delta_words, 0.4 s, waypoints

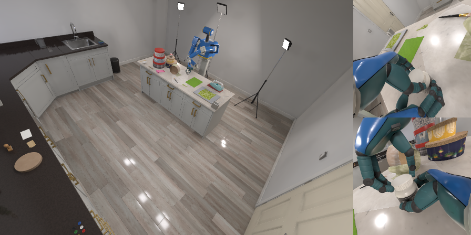R 420 1484 2742, -32 51 -80, -93 1 37, 55, tips 19 12 125, 20 82 125, 3 82 125. L 417 1429 2734, 1 100 -1, -28 1 96, 45, tips 25 -14 124, 20 -76 125, 3 -73 125. Base. Camera 1527, 9 72 69, 99 -12 0

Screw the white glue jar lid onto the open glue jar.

R right 1 up 1 ccw 1 open 15t499490500i501510500m501509500 L left 1 down 2 away 1 cw 1 open 14t498508500i500491500m500491500 B500500500
